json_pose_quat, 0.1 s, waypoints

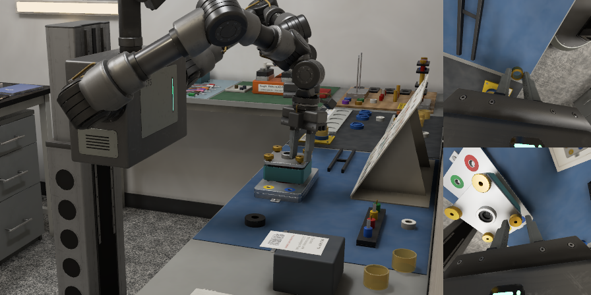R 526 14 105, -4 -9 -100, 92 -38 -1, 35. L 426 392 105, 0 0 -100, -98 -20 0, 25. Base. Camera 908 -1486 566, -36 89 -28, 93 37 0
{"right": {"position": [0.526, 0.014, 0.105], "rotation": [0.025, 0.830, 0.556, -0.041], "gripper": 0.035}, "left": {"position": [0.426, 0.392, 0.105], "rotation": [0.000, -0.776, 0.631, 0.001], "gripper": 0.025}, "base": [0.000, 0.000, 0.000]}

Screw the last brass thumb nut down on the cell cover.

{"right": {"position": [0.528, 0.015, 0.105], "rotation": [0.022, 0.655, 0.755, -0.021]}, "left": {"position": [0.427, 0.391, 0.106], "rotation": [0.000, -0.775, 0.632, 0.001], "gripper": 0.021}, "base": [0.000, 0.000, -0.001]}
